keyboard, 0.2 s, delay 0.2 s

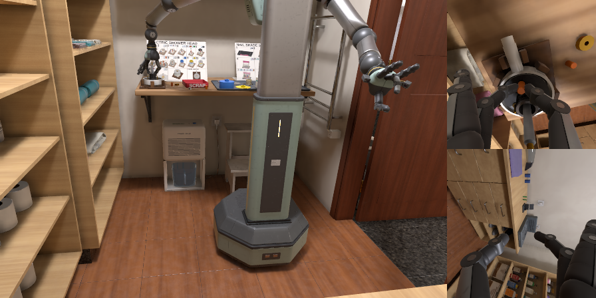R 501 174 892, -13 30 -95, 10 -95 -31, 44, tips 0 -31 145, 23 102 129, 0 30 147, -23 102 129. L -438 284 1979, 0 100 -1, 98 0 -21, 7, tips 0 13 145, 23 -90 140, 0 -12 146, -23 -88 140. Base. Camera 1220, 1 37 93, 100 -4 0

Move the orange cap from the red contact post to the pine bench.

L> r11 s1 x7 index 0 5 4 ring 0 3 1
